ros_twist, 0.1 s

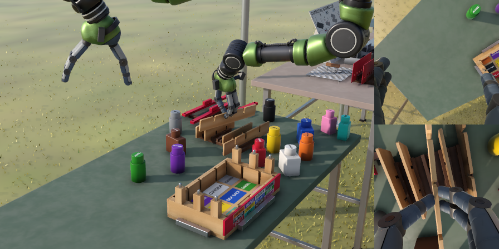R 470 -415 895, -9 -10 -99, -75 67 0, 0, tips 0 -9 144, 12 8 147, -12 8 146. L 736 87 1164, 17 -2 -99, -92 -36 -15, 126, tips 0 75 145, 12 -74 147, -12 -74 147. Base. Camera 310 1200 1529, 17 -91 -39, -98 -18 -1

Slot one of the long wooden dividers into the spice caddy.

right_twist: {linear: {x: 0.005, y: 0.174, z: 0.124}, angular: {x: 0.13, y: -0.25, z: -1.22}}
right_gripper: {position: 0.000}
right_thumb: {thumb_x: 0.000, thumb_y: 0.000, thumb_z: 0.000}
right_index: {index_x: 0.000, index_y: 0.000, index_z: 0.000}
right_middle: {middle_x: 0.000, middle_y: 0.000, middle_z: 0.000}
left_twist: {linear: {x: 0.000, y: 0.000, z: 0.000}, angular: {x: 0.00, y: 0.00, z: 0.00}}
left_gripper: {position: 0.126}
left_thumb: {thumb_x: 0.000, thumb_y: 0.000, thumb_z: 0.000}
left_index: {index_x: 0.000, index_y: 0.000, index_z: 0.000}
left_middle: {middle_x: 0.000, middle_y: 0.000, middle_z: 0.000}
cmd_vel: {linear: {x: 0.000, y: 0.000}, angular: {z: 0.00}}
